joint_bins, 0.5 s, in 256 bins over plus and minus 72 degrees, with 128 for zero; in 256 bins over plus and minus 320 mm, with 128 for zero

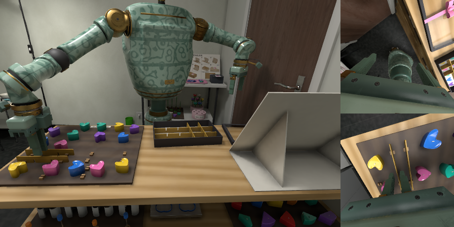R joints 19 58 -9 72 92 -106 -41, 395 -577 57, 0 1 -100, -90 43 0, 16. L joints 58 66 -68 126 108 -109 113, 353 286 149, 0 -1 -100, 35 -94 1, 110. Torso joints 418. Base. Camera 985 -452 366, -82 45 -37, 47 88 2

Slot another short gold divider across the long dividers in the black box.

129 123 129 121 121 133 123 38 128 128 128 128 128 128 128 255 128 128 128 128
